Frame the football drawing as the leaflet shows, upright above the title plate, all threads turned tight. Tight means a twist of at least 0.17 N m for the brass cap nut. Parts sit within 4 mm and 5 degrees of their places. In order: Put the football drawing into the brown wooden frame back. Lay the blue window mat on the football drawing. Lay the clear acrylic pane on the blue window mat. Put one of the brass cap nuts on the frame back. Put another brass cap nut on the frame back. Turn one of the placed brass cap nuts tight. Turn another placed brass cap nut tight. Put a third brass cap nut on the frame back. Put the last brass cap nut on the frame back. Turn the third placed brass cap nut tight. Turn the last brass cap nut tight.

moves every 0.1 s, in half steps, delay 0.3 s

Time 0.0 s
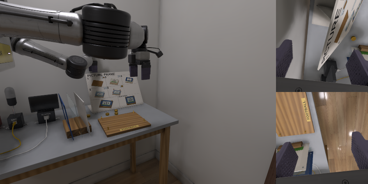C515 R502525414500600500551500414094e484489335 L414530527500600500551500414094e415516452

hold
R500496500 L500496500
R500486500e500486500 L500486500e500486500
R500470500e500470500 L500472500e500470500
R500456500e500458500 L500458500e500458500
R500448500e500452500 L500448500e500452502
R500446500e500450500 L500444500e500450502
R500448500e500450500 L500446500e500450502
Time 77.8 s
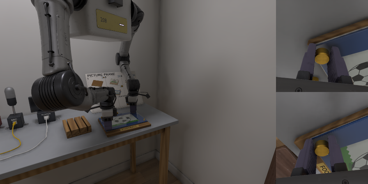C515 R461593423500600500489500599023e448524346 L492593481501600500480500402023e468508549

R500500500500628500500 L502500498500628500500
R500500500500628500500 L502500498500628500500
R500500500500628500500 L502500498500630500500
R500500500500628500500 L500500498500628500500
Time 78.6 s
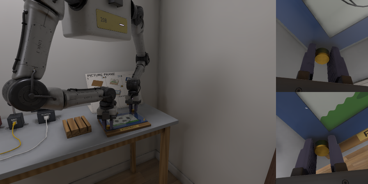C515 R461593423500600500599500489023e412529360 L492593481500600500409500541023e509508551

R500500500500628500500 L500500498498626500500
R498500500500628500500 L500500498498628500500
R498500500500628500500 L500500498498628500500
R498500500500628500500 L500500498500626500500
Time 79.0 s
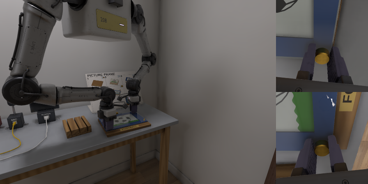C515 R461593423500600500553500415023e398528375 L492593481500600500475500597023e522508547

R498500500502628500500 L500500498498626500500
R498500500502618500500 L500500500498620500500
R498500500500578500500 L500500500500578500500
L500500500500532500500
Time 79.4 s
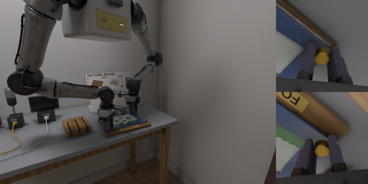C515 R461593423500600500467500406023e388524395 L492593481499600500560500580023e533508540

hold
hold
R498500500500500500510 L500500500500498500510
R498500500500500500509 L500500500500498500509
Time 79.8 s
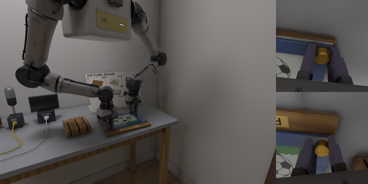C515 R461593423500600500428500430023e385520410 L492593481499600500590500544023e540508535

hold
hold
hold
hold
hold
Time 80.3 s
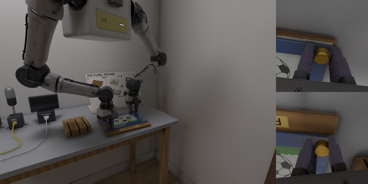C515 R461593423500600500428500431023e385520410 L492593481500600500589500545032e540508535

hold
R502500502500490500500 L500500500500492500500
R502500502500450500500e509518448 L500500500500450500500
R502500500500404500500 L500500498500404500500
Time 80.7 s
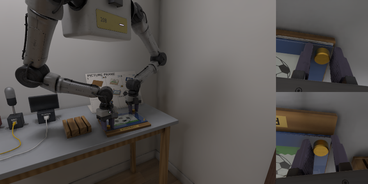C515 R461593423500600500428500430032e385520410 L492593481499600500589500545032e540508535

R502500498500378500500 L498500498500378500500
R500498500502372502500 L500500500500374500500e455500533
R500500502500372502500 L500500502500374500500
R502500500500374500500 L502500500500374500500
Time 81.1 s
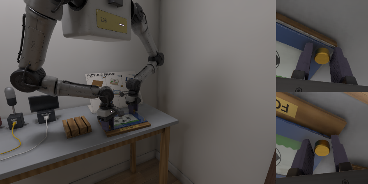C515 R461593423500600500465500406032e386523401 L492593481499600500562501579032e536508538

R500500500500374500500 L500500500500372500500
R498500500502374500500 L500500502500372498500
R500500498502372502500 L500500500500374498500
R500500498500372502500 L500500500500374500500
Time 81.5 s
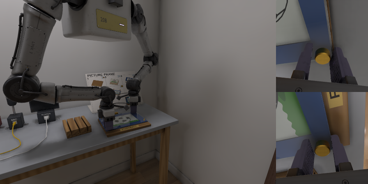C515 R461593423500600500551500414032e394527381 L492593481499600499477500597032e526508545

R502500500500374500500 L500500498500372500500
R500500502500374500500 L500500500500372500500
R500500500500374500500e585496444 L498500500500374500500
R500500500500374500500 L500500500500374500500
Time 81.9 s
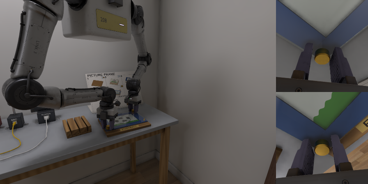C515 R461593423500600500599500487032e407529365 L492593481500600499410501543032e513508550

R502500500500374500500 L502500500500374500500
R500500502500372502500 L500500500500372500500
R500500500500374502500 L500500502500374500500e399500490
R502500500500374502500 L500500500502374500500
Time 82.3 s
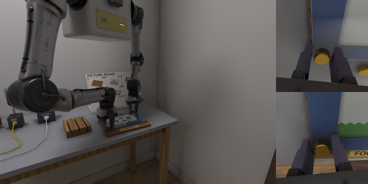C515 R461593423501600499572500569032e423529353 L492593481500600500410500456032e497508553

R500500500502374500500 L500500498502374500500
R500498502502374500500 L498500498500374500500e379496453
R500500500500374500500 L498500500500374498500
R502500500500376500500 L500500502502376498500
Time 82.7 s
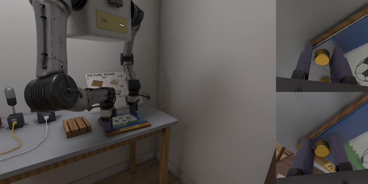C515 R461593423500600499491501600032e442526347 L492593481500600501478501402032e476508551

R502500500500388502500 L500500500502390500500e399496425
R500498500500410502468 L500500498500410500468
R500500502500446500500 L502498500500446498500
hold
